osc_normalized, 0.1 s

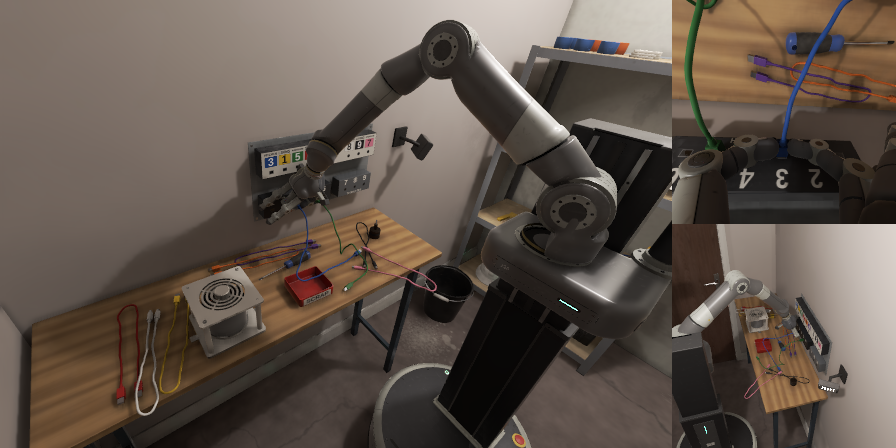R 277 -682 986, 6 -42 -91, 100 3 5, 9, tips 0 -18 156, 30 127 155, 0 14 160, -30 126 156. Base. Camera 784 146 1562, -53 -64 -55, -80 60 7

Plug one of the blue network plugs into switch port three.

[0.000, 0.000, 0.000, 0.000, 0.000, 0.000, 1.00, 0.000, 0.000, 0.000, 0.000, 0.000, 0.000, 0.000, 0.000, 0.000, 0.000, 0.000, 0.000, 0.000, 0.000, 0.000]
